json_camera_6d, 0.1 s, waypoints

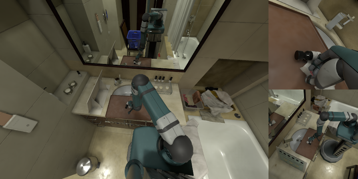R -35 203 1025, 1 59 80, -46 -71 53, 13, tips 15 39 124, 21 68 125, 4 66 125. Base. Head 8 55. Camera 1755, 0 -58 -82
{"arm": {"position": [-0.035, 0.203, 1.025], "rotation": [-0.889, 0.375, -0.263, -0.458, -0.711, 0.533], "gripper": 0.013, "thumb": [0.015, 0.039, 0.124], "index": [0.021, 0.068, 0.125], "middle": [0.004, 0.066, 0.125]}, "base": [0.000, 0.000, 0.000], "head": [0.140, 0.959]}

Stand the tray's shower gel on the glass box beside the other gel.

{"arm": {"position": [-0.033, 0.211, 1.029], "rotation": [-0.888, 0.378, -0.261, -0.459, -0.707, 0.537], "gripper": 0.008, "thumb": [0.015, 0.045, 0.125], "index": [0.021, 0.067, 0.125], "middle": [0.004, 0.064, 0.125]}, "base": [0.000, 0.000, 0.000], "head": [0.140, 0.957]}
